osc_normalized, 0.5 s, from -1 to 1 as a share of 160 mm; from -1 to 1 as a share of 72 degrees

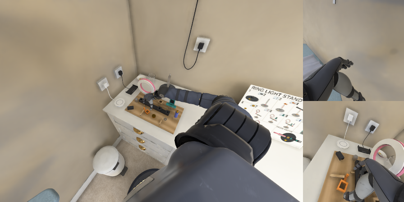R 497 -356 80, 0 21 -98, 100 -3 0, 51, tips 15 2 124, 15 92 126, 6 44 75, -10 40 66, -22 39 60. L 428 501 429, 76 -21 -62, -26 -96 0, 96, tips 15 12 123, 21 -106 124, 4 -106 125, -13 -107 122, -28 -104 102. Base. Head -42 49. Camera 108 -52 706, 48 -43 -76, -67 -74 0

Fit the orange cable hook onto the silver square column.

[-0.003, 0.028, -0.129, -0.005, -0.006, 0.007, 0.05, 0.000, 0.013, 0.000, 0.000, -0.012, -0.006, 0.000, 0.000, -0.008, 0.000, 0.000, 0.000, 0.000, 0.000, 0.000, 0.000, 0.000, 0.000, 0.000, 0.000, 0.000, -1.00, 0.000, 0.000, 0.000, 0.000, 0.000, 0.000, 0.000, 0.000, 0.000, 0.000, 0.000, 0.000, 0.000, 0.000, 0.000, 0.000, 0.000, 0.000, 0.000, 0.000]
